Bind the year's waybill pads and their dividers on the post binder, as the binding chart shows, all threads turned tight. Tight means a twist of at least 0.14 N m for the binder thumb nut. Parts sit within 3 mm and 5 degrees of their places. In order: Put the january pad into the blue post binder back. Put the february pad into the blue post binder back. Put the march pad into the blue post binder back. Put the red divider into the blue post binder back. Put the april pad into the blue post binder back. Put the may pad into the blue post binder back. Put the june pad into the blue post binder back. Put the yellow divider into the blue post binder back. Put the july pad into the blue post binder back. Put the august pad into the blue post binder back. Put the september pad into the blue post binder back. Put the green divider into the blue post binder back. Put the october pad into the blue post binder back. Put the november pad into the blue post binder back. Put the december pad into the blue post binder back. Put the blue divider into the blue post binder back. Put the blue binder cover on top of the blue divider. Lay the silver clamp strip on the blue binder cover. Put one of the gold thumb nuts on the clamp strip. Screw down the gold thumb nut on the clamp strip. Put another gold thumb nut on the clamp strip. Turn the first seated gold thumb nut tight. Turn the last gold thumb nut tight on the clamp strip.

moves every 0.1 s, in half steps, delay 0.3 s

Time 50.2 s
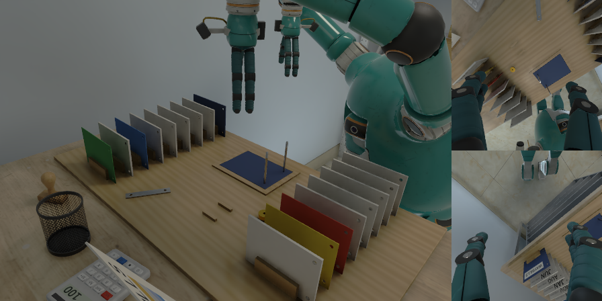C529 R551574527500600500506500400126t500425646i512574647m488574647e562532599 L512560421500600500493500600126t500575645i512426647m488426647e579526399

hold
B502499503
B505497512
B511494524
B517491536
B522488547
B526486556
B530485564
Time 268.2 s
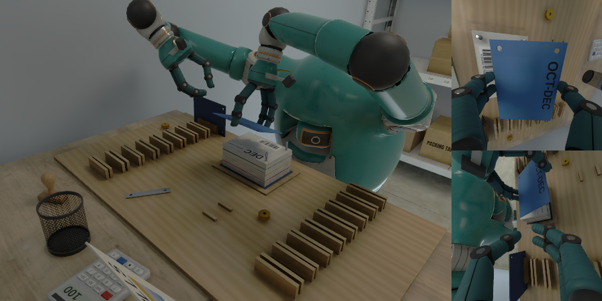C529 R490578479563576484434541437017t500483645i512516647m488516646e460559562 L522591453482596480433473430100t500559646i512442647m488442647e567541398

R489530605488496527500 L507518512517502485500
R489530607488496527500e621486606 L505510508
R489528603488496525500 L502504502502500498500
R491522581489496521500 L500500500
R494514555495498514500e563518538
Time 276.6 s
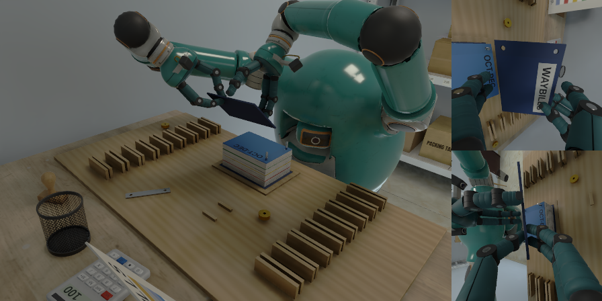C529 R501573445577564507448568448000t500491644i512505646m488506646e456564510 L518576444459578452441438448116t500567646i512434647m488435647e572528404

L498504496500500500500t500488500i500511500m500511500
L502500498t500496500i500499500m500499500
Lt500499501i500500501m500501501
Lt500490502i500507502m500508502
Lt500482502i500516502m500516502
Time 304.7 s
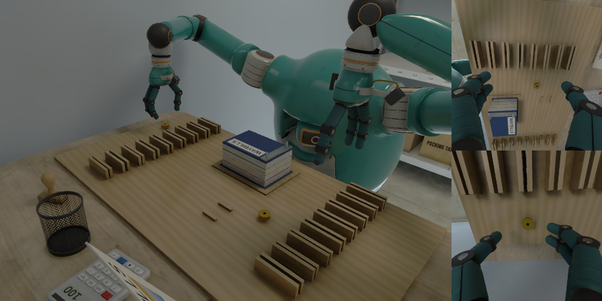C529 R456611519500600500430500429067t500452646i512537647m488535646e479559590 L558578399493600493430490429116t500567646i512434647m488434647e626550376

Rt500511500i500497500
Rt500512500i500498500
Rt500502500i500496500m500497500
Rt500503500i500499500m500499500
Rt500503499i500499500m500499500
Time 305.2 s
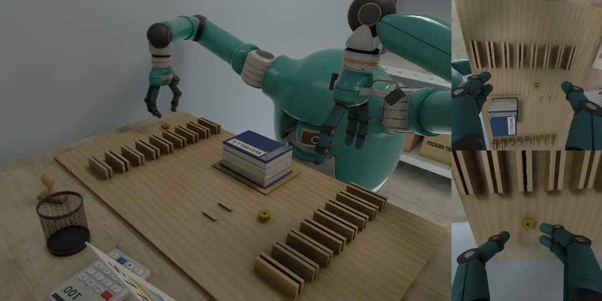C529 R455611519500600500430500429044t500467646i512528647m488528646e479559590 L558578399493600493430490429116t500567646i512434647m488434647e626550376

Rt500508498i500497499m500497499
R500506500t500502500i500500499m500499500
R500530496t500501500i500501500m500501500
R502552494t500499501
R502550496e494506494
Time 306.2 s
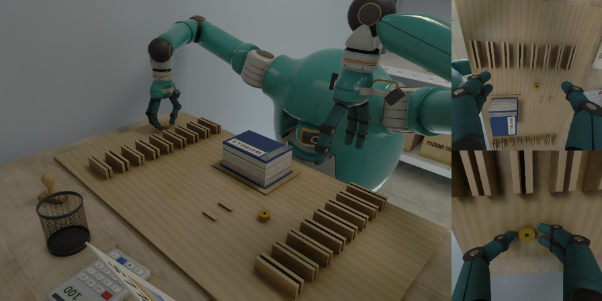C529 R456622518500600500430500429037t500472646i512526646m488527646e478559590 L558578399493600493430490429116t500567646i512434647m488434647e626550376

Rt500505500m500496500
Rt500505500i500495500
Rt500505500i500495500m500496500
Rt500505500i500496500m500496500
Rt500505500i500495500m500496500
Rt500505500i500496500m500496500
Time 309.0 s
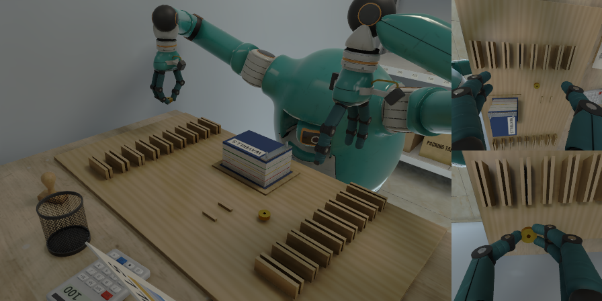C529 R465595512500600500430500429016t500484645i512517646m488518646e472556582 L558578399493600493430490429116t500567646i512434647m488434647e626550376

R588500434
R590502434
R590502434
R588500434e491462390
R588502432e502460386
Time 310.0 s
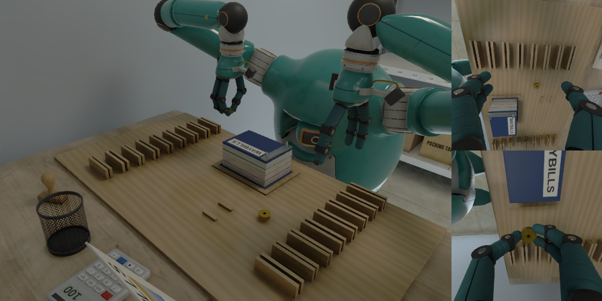C529 R513592475499600501430500429016t500484645i512517646m488518646e463537526 L558578399493600493430490429116t500567646i512434647m488434647e626550376

R586504434498502500500
R574516443
R559526456
R532520476
hold
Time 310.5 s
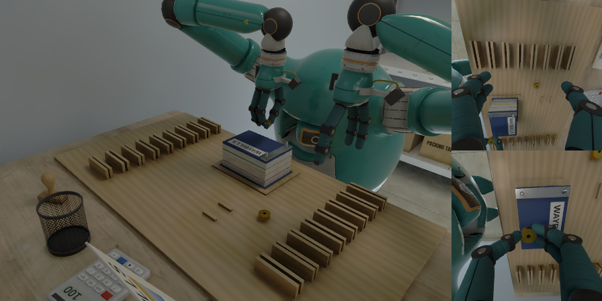C529 R537593457499600500429500429016t500484645i512517646m488518646e477531497 L558578399493600493430490429116t500567646i512434647m488434647e626550376

hold
hold
hold
hold
hold
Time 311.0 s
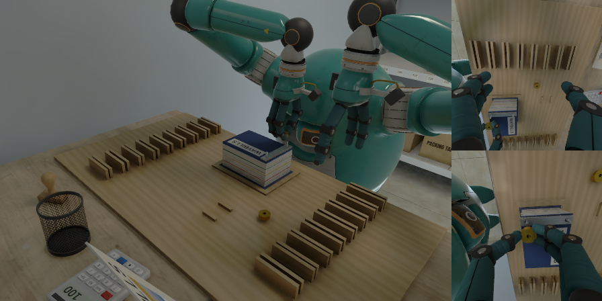C529 R542596453499600500429499429016t500484645i512517646m488518646e480532493 L558578399493600493430490429116t500567646i512434647m488434647e626550376

R500500500
R504500498500500498500
R508502493
R508502493
R508504493e510496493
R508504493e512494493
R508502493
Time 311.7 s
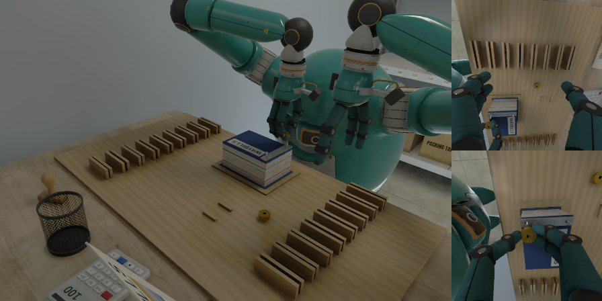C529 R544597452500600500429500429016t500484645i512517646m488518646e481532492 L558578399493600493430490429116t500567646i512434647m488434647e626550376

R504502496
R500504500
R500504502
R498504502
hold
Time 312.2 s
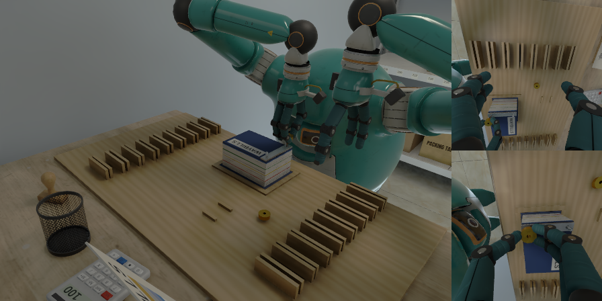C529 R545597450500600500429500429016t500484645i512517646m488518646e482532490 L558578399493600493430490429116t500567646i512434647m488434647e626550376

R498502500
hold
R500502502
hold
R502502500
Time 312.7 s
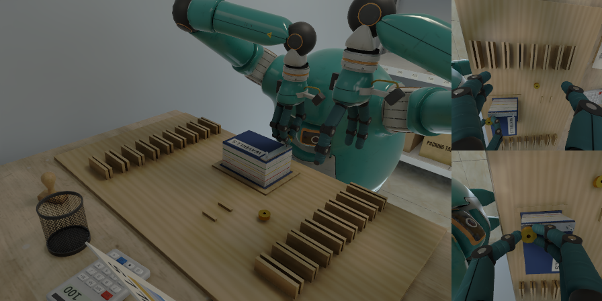C529 R545598451500600500429500429016t500484645i512517646m488518646e482532491 L558578399493600493430490429116t500567646i512434647m488434647e626550376

hold
R500502498
hold
R500504500
R500506500
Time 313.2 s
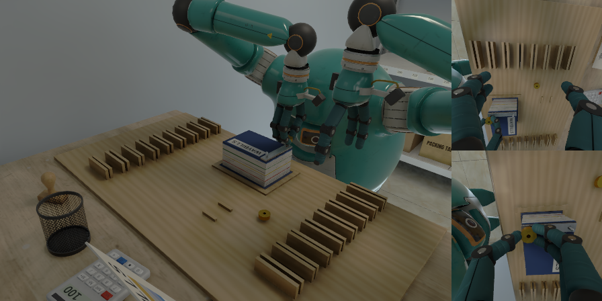C529 R545599451500600500429500429016t500484645i512517646m488518646e482532490 L558578399493600493430490429116t500567646i512434647m488434647e626550376

R500508500
R500508500
R500506500
R500506500
R500508500
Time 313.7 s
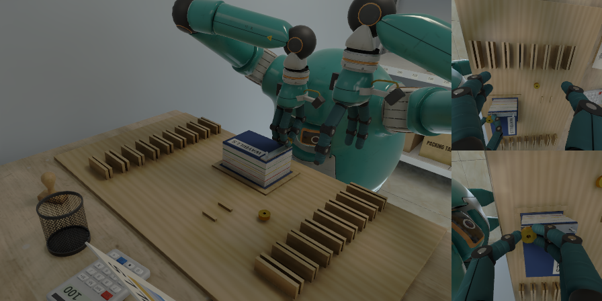C529 R545600451500600500429500429016t500484645i512516646m488518646e482533490 L558578399493600493430490429116t500567646i512434647m488434647e626550376

R500500500
hold
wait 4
R500502498502534500500
R500502498502568500500t500510497i500492498
R500502498500580500500
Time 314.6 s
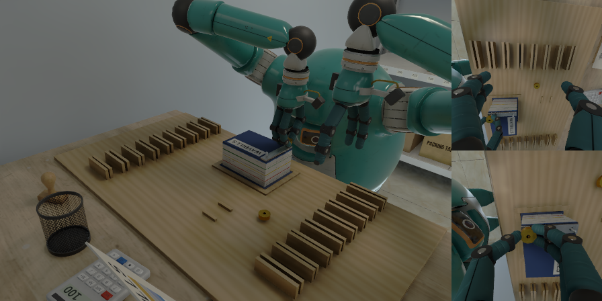C529 R545600451500600500429500429016t500484645i512516646m488517646e482533490 L558578399493600493430490429116t500567646i512434647m488434647e626550376

R500502498500582500500t500507498i500495499m500494498e515470515
R500502500500584500500t500503499i500498500m500498500
R500502500500578500500t500500499i500501500m500501500
R500502500500548500500t500498500i500502500m500502500
Rt500497500i500503500m500503500
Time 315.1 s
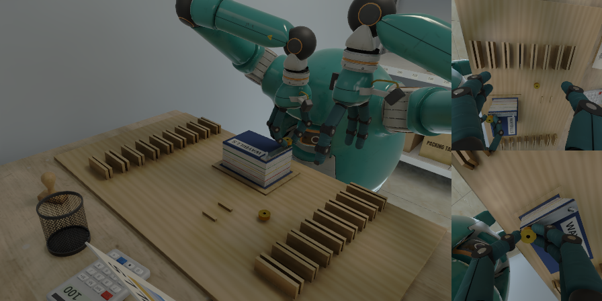C529 R545600450500600500401500485017t500483645i512516646m488517646e485526493 L558578399493600493430490429116t500567646i512434647m488434647e626550376

Rt500497500i500503500m500504500
Ri500503500m500503500
Rm500500499
R500500500500486500500t500497500m500499500 L490508503t500494500i500505500m500505500
R500498500500446500500i500501500m500500501 L460534507502500498500t500488500i500511500m500511500
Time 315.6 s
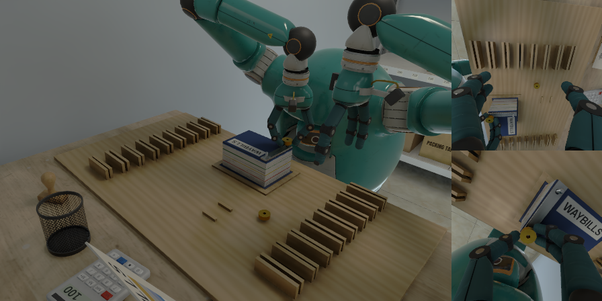C529 R545601450500600500401500514024t500480645i512520646m488521646e487525494 L558578399493600493430490429116t500567646i512434647m488434647e626550376

R500498500500410500500i500501500m500501501e483528487 L433558513506500496500t500488500i500511500
R498500498500394500500i500501500 L419570516506500494500i500511500m500510500
R498498498500392500500t500499500m500501500 L417572516506500494500t500495500i500511500m500510500
R500498500500392500500i500501500e483534483 L417572516506500496500t500496500i500511500m500511500
R500498500500392500500 L423576515504500498500t500495500i500511500m500511500
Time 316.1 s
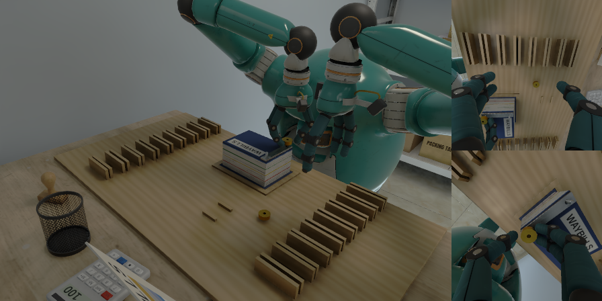C529 R545600450500600500406500467028t500477645i512522646m488522646e483530491 L548587401496600496430494429095t500556646i512444647m488444647e613553374

R498498500500392500500 L441580512502500498500t500493500i500512500m500511500
R498500500500392500500e485534487 L462576507502500498500t500492500i500512500m500511500
R500500500500392500500 L484542501t500491500i500512500m500512500
R500498502500392500500 L498512500t500492500i500511500m500512500
R500498500500392500500e493534484 Lt500492500i500505500m500506500
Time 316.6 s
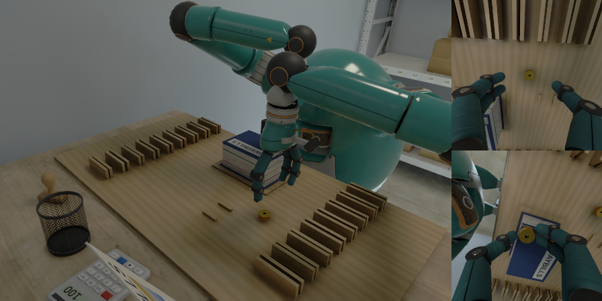C529 R545600450500600500479500402030t500476645i512523646m488523646e479540486 L529608405501600500430500429071t500548646i512460647m488459647e595563374

R500500500500392500500 Lt500489500i500504500m500505500
R500502500500392500500 Lt500488500
R500502500500392500500e499532484 Lt500497499i500504499m500505499
R500500500500392500500 Lt500499500i500501500m500501500
R500500500500392500500 Lt500497500
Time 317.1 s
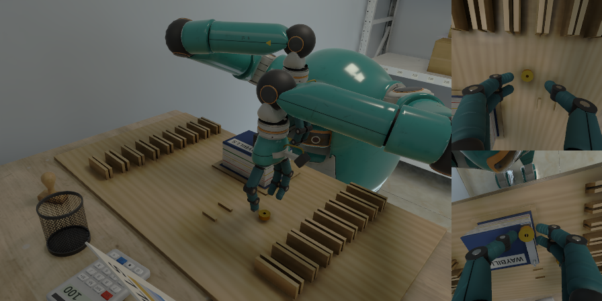C529 R545600450501600500573499432030t500476645i512523646m488523646e477550482 L528612405500600500430500429046t500535646i512472647m488471647e595564374

R498500500500392502500e501520490 Lt500496500m500499500
R500500498500392500500e502502498
R500500500500392500500e500494502
R500500500498392500500e498498502
R500500500498392500500e502498500
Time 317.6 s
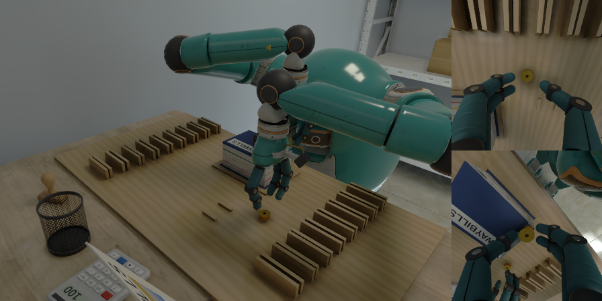C529 R544600450500600500596500527030t500476645i512523646m488523646e477556479 L528612405500600500430500429039t500529646i512473647m488473647e595564374

R500502500500392500500e502498500
R500500500500392500500e502502498
R500500500500392500500e502498500
R502500500500392500500e502500498
R500500500500392500500t500505500i500496500m500495500e500500500
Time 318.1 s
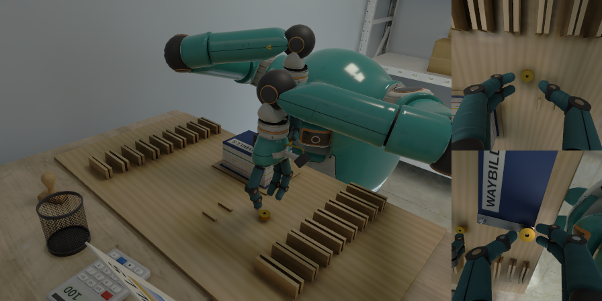C529 R544600450500600500527500596030t500476645i512523646m488523646e477556479 L528612405500600500430500429038t500528646i512473647m488473647e595563374

R500498500500392500500e500504498
R500500500500404500500t500505500i500496500
R500500500500446500500t500505500i500496500m500495500
R500500500500484500500t500499500i500496500m500495500
R500500500t500499500i500496500m500501500
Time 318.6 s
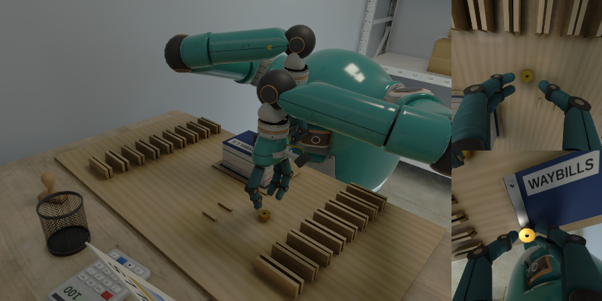C529 R545600450500600500433500574023t500480645i512520646m488519646e477557478 L528612405500600500430500429038t500528646i512473647m488473647e595564374

Ri500496500
R500502500500514500500t500502499i500501500m500498499
R500500500500554500500t500506498i500498499m500495499
R500500500500592500500e501466514
R500500500500606500500i500496499
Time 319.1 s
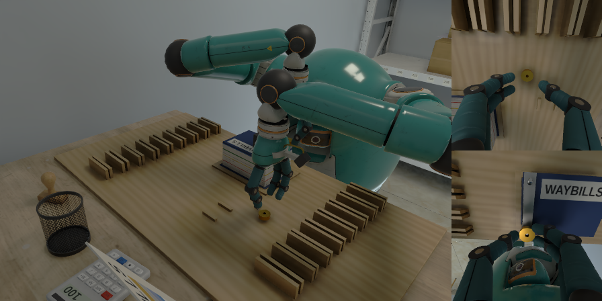C529 R545600450500600501423500564021t500479646i512516647m488519647e477558478 L528612405500600500430500429038t500528646i512473647m488473647e595564374

R500500500500608500500t500505499m500496499
R500500500500608500500i500495499m500495499e499466518
R500500500500608500500t500506498
R502500500500608500500t500505498 L500498500
R502500500500608500500i500496498e507464516
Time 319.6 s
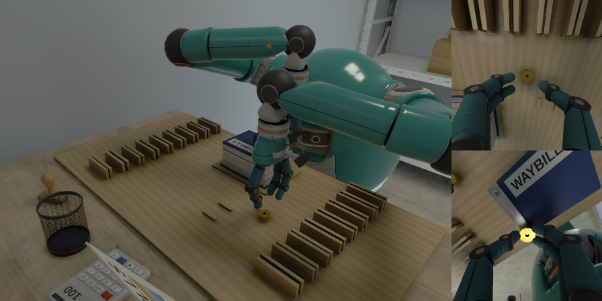C529 R544600450500600500500500600018t500481645i512516646m488516646e477549482 L528612405500600500430500429038t500528646i512473647m488473647e595564374

R500500500500608500500t500506498i500495498
R500500500500608500500t500507498m500495498e509462519
R502500500500608500500t500508497i500494498
R502500500500608500500e513462517
R502500500500608500500
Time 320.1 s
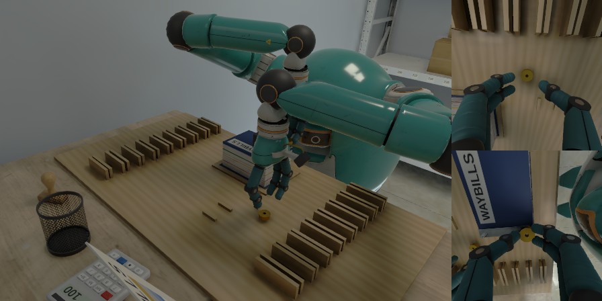C529 R544600450500600500585500552017t500481645i512515646m488515647e479540487 L528611405500600500430500429038t500528646i512473647m488473647e595564374

R502500500500608500500i500495498e515462519
R500500500500608500500
R500500500500610500500
R502500500500610500500e506488506
R502500500500608500500e498504498
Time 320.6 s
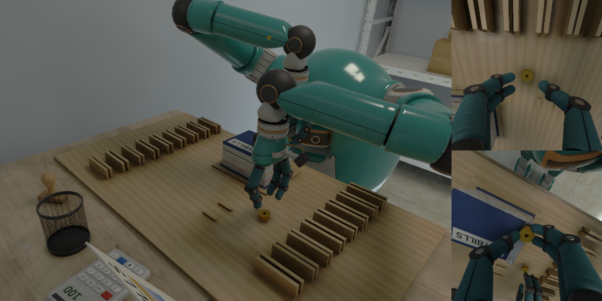C529 R544600450500600500589500454017t500481645i512515646m488515646e483530491 L528612405500600500430500429038t500528646i512473647m488473647e595564374

R500500500500608500500e498504498
R500500500500608500500e500498502
R502500500500608500500e500500500
R502500500500608500500e502496502
R500500500500608500500e502498500
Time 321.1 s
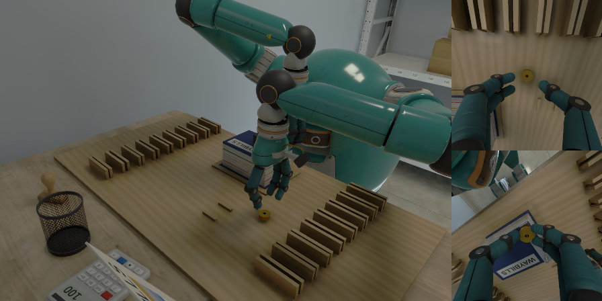C529 R544600450500600500506500400017t500481645i512515646m488515646e484528492 L528611405500600500430500429038t500528646i512473647m488473647e595564374

R500500500500608500500e498504498
R500500500500608500500e500500500
R500500500500608500500t500505499i500496499m500496499e500500500
R500500500500608500500t500501500i500499500m500499500
R500500500500596500500t500499500i500501500m500501500
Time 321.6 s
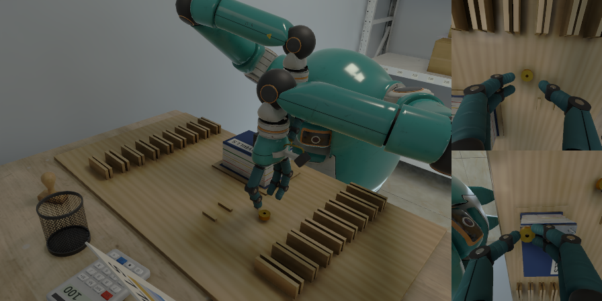C529 R545600450501600500418501443017t500481645i512515646m488516646e484528492 L528612405500600500430500429038t500528646i512473647m488473647e595564374

R502500500500556500500t500498500i500503500m500503500
Rt500496500i500504500m500504500
R500502500
Rt500498500i500503500m500503500
R500500500500486500500 L500508500
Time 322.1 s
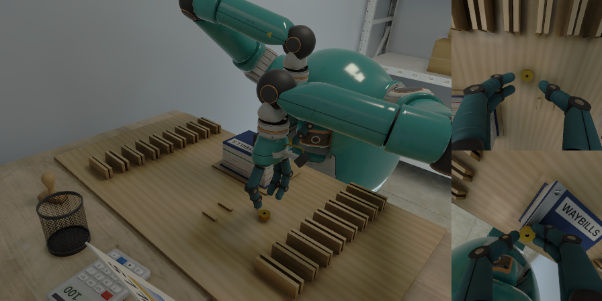C529 R545600450501600500401501515021t500480645i512517646m488518647e486525494 L528611405500600500430500429038t500528646i512473647m488473647e595563374

R500500500500446500500i500503500m500503500 L498534500
R498500500500408500500t500499500 L496554500500500502500
R498500500500394500500e481534483 L496550500
R500500500500392500500 L500532500t500495500i500506500m500505500
R500500500500392500500 L500514500
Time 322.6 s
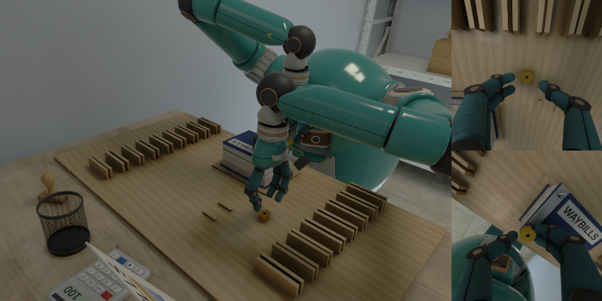C529 R545600450501600500401501487028t500477645i512521646m488522647e483529492 L528616405500600500430500429038t500528646i512473647m488473647e595567373

R500500500500392500500e487536483 Lt500495500m500505500
R500500500500392500500 Lt500495500i500506500m500506500e502496500
R500500500500392500500 Lt500495500m500505500
R498500498500392500500 Lt500495500i500506500m500506500
R498502500500392500500 Lt500495500i500506500m500506500
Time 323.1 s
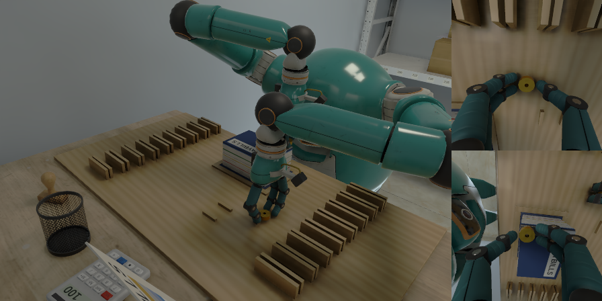C529 R545600450500600500460500408030t500476645i512523646m488523647e479539487 L528622405500600500430500429029t500523646i512477647m488478647e595568373

R500500500500392500500e493532486 Lt500499500i500506500m500506500
R500500500500392500500 Li500507499m500501499
R500500498500392500500 Lt500496499i500503499m500503499
R500500498500392500500e497530486 Lt500492497i500504498m500504498
R500500500500392500500 Lt500488496i500506498m500507498
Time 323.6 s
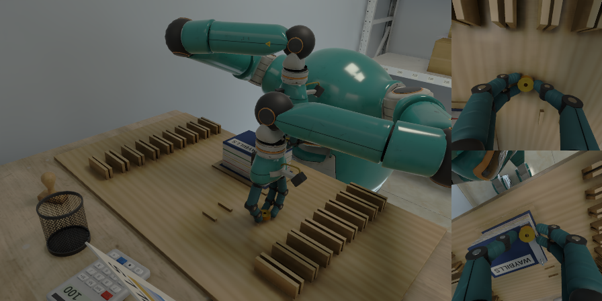C529 R544600451500600500557500418030t500476645i512523646m488523647e477549482 L527622405500600500430500429019t500519646i512482648m488484647e595568373

R500500500500392500500 Li500507497
R500502500500392500500e498512496 Lt500491497i500508497m500508497
R500500500498392500500e502498500
R500498500498392500500e500496502
R500500500500392500500e504500498
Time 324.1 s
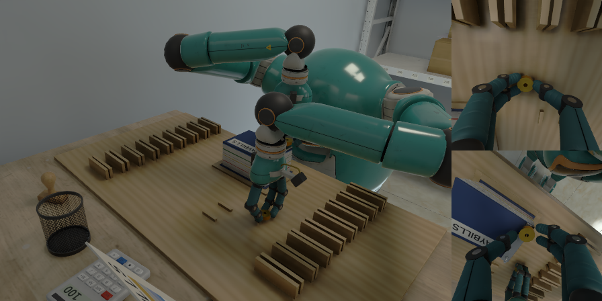C529 R545600450501600501600499507030t500476645i512523646m488523647e477556479 L527622405500600500430500429017t500517645i512483647m488484647e595568373

R500502500500392500500e500496502
R500500500500392500500e502502498 L500500500
R500500500500392500500e502502498
R502500498500392500500e502500498
R500500500500392500500e500500500
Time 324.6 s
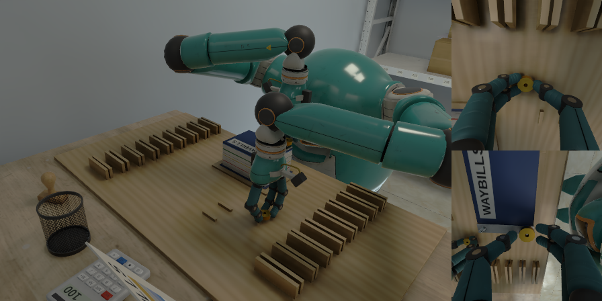C529 R544600450501600500546500589030t500476645i512523646m488523647e477556479 L527622405499600500430500429016t500517646i512483647m488485646e595568373

R500500500500392500500t500505500i500496500m500495500e500500500
R500500500498392500500e500510496
R500500500498404500500t500505500i500496500m500495500
R500500500500446500500t500505500i500495500m500495500
R500500500t500499500m500495500
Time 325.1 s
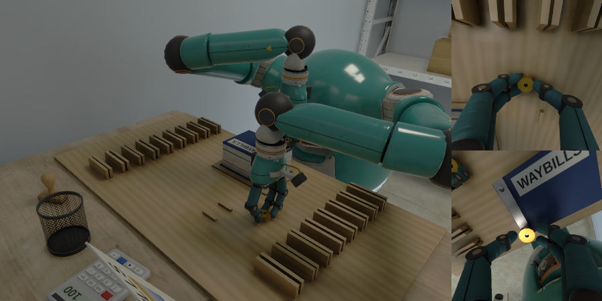C529 R544600450500600500448500586026t500478645i512521646m488521647e477557479 L527622405499600500430500429016t500517646i512483647m488484646e595569373

R500500500500498500500t500499500i500496500m500500499
Ri500495500m500500499
Rt500502499i500499500m500498499
R500500500500514500500t500505498i500498499m500495499
R500500500500554500500t500507498m500493499e497480510
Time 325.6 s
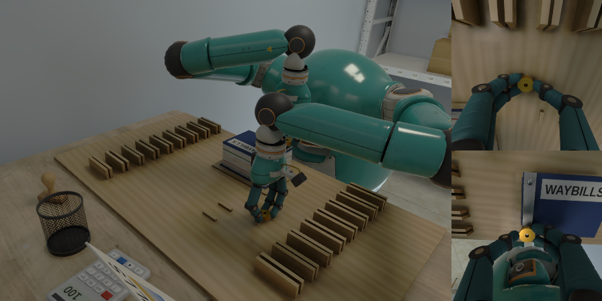C529 R545600450501600500422500563021t500479646i512516647m488518647e477559478 L527622405499600500430500429016t500517646i512483647m488484646e595569373

R500500500500592500500t500507498i500497498
R500500500500606500500e499464516
R500500500500608500500i500496499m500494498
R500500500500608500500
R500500500502608500500i500496499e505466514
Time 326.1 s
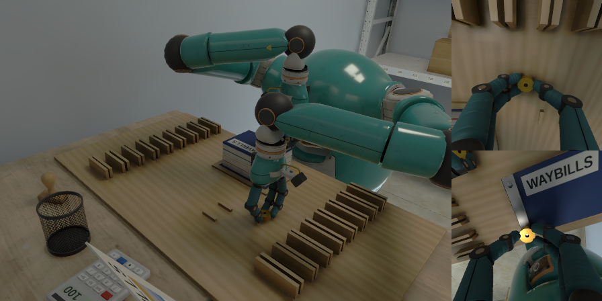C529 R544600450500600500470500595017t500481645i512515646m488517647e477554480 L527622405499600500430500429016t500517646i512483647m488484646e595568373

R500500500500608500500t500506498i500495498m500494498
R502500500500608500500t500507498m500493498e505466516
R502500500500608498500t500508497i500494498
R500500500500608500500i500495498e507462520
R500500500500608500500
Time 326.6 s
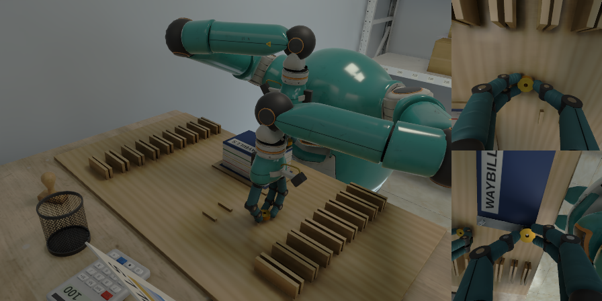C529 R544600450500600500566500576017t500481645i512515646m488516647e478545484 L527622405499600500430500429016t500517646i512483647m488485646e595568373

R502500500500608500500e511464517
R502500500500610500500
R500500500500610500500e515462519
R500500500500608500500
R500500500500608500500t500507498
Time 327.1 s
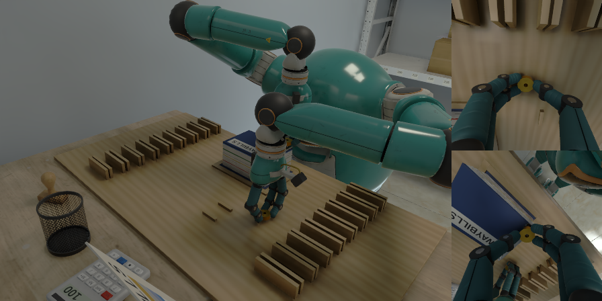C529 R544600450500600500598500483017t500481645i512514646m488516647e481535489 L527622405499600500430500429016t500517646i512483647m488484646e595568373

R500500498500608500500t500506498i500497499m500495498e509484507
R500500500500608500500i500496499e504492504
R500502500500608500500t500508498m500494498e502496502
R500500500500608500500t500508497i500495498e500500500 Li500506498m500507498
R500500500500608500500e498504498
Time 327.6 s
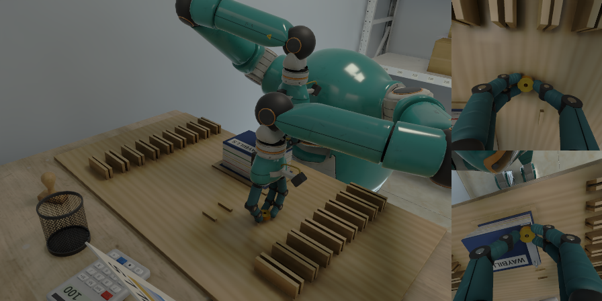C529 R545600450500600500536500407017t500481645i512515646m488516647e484528492 L527622405499600500430500429016t500517646i512483647m488484646e595568373

R500502498500608500500e500500500
R500502500500608500500e500500500
R500500500500608500500e502496502
R500500500500608500500e502498500
R500500500500610500500t500505499i500497499m500495499
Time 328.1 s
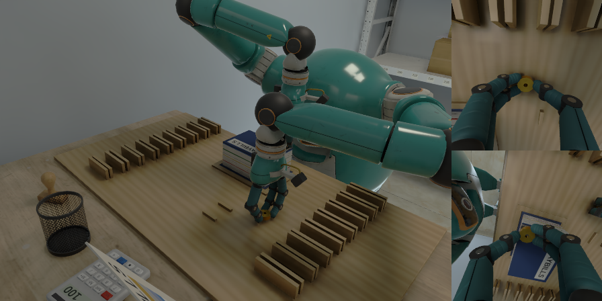C529 R545600450500600500439500420017t500481645i512514646m488516647e484528492 L527622405499600500430500429017t500517646i512483647m488484647e595568373

R500502500500610500500t500501500i500499500m500499500
R500502500500594500500t500499500i500501500m500501500
R500500500500554500500t500498500i500503500m500502500
Rt500496500i500504500m500504500
Rt500496500i500504500m500504500
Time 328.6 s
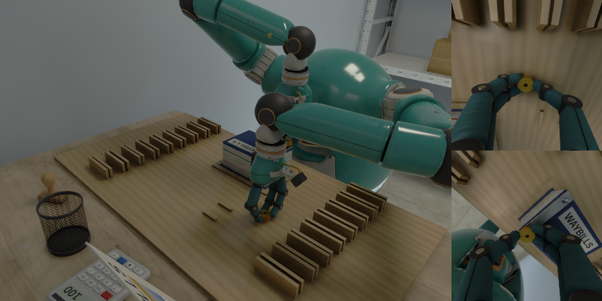C529 R545600450500600500400500507018t500481645i512515646m488517647e487524494 L527622405499600500430500429017t500517646i512483647m488484647e595568373

Rt500498500i500503500
Ri500503500m500503500
R500500500500482500500i500503500 L500488500
R500500500500442500500 L500458500
R500500500500406500500t500499500e481530485 L506426500
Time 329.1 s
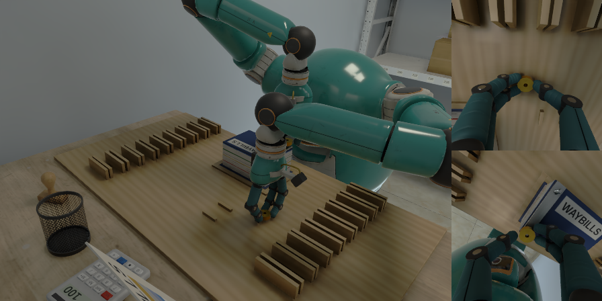C529 R545600450500600500401500514027t500477645i512520646m488521647e487523495 L527622405499600500430500429017t500517646i512483647m488484647e595568373

R500500500500394500500 L522406497
R500500502500392500500 L542404493498500502500
R500500500500392500500e483534483 L565416488496500504500
R500500500500392500500 L583434484494500504500
R500500500500392500500 L595450482494500504500
